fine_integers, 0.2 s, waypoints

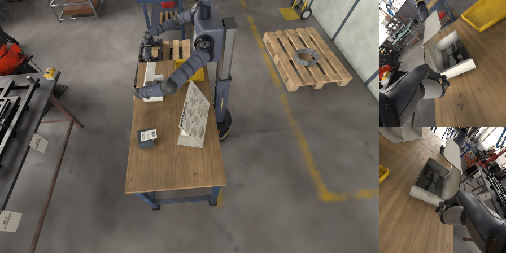R 518 -198 136, 0 0 -100, 24 97 0, 0, tips 34 65 102, 21 42 63, 6 40 63, -10 38 59, -22 38 55. L 529 228 134, 0 0 -100, -18 98 0, 0, tips 34 -65 102, 20 -42 63, 5 -41 64, -10 -37 59, -22 -38 54. Base. Camera 185 1219 1280, 2 -53 -85, -100 6 -6
51757,-19772,13563,-3786,-31167,-11,0,3445,6472,10184,2080,4240,6325,581,4017,6339,-1007,3774,5902,-2183,3768,5466,52924,22777,13433,-2853,31270,55,0,3446,-6477,10230,2037,-4247,6300,520,-4058,6395,-959,-3729,5923,-2163,-3792,5432,0,0,0

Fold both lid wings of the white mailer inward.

49927,-18751,12947,-3771,-31166,-14,0,3418,6550,10160,2084,4234,6315,575,4030,6349,-1017,3778,5892,-2131,3735,5454,51071,21993,12819,-2856,31271,33,0,3383,-6474,10231,2037,-4235,6303,523,-4060,6386,-965,-3733,5908,-2138,-3737,5506,1,-4,1
